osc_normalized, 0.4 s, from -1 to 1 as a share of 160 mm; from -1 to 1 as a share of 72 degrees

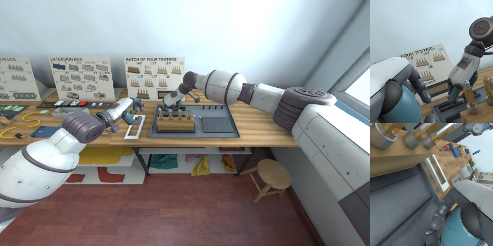R 870 89 35, 38 13 -92, -31 95 0, 0, tips 24 43 133, 27 72 135, 9 56 78. L 703 217 134, 45 -39 -80, -85 7 -51, 10, tips 24 -36 133, 26 -80 135, 9 -54 93. Base. Head 0 45. Camera 232 0 544, 71 0 -71, 0 -100 0

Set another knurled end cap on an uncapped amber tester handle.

[0.005, -0.092, 0.088, -0.014, 0.046, -0.017, 0.99, 0.000, 0.000, 0.000, 0.000, 0.000, 0.000, 0.000, 0.000, 0.000, 0.000, 0.000, 0.000, 0.000, 0.000, 0.000, 0.82, 0.000, 0.000, 0.000, 0.000, 0.000, 0.000, 0.000, 0.000, 0.000, 0.000, 0.000, 0.000, 0.000, 0.000]
